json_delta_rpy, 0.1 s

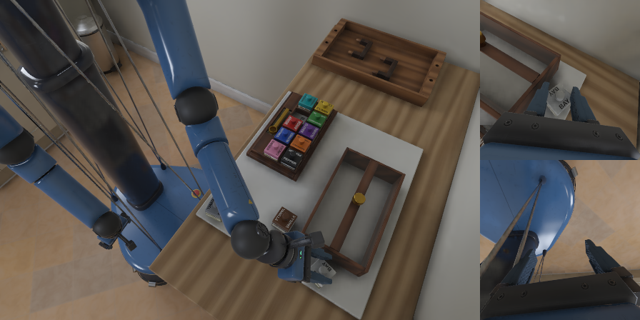R 59 -216 539, -30 0 -95, 14 -99 -4, 94. L 694 1 879, 70 34 -63, 44 -90 0, 42. Base. Camera 617 -212 1568, -31 42 -85, 82 58 -1

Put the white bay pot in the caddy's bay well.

{"left": {"position": {"x": 0.7, "y": 0.2, "z": -0.8}, "rotation": {"roll": 0.0, "pitch": 0.0, "yaw": -0.1}, "grip": 0.03}}
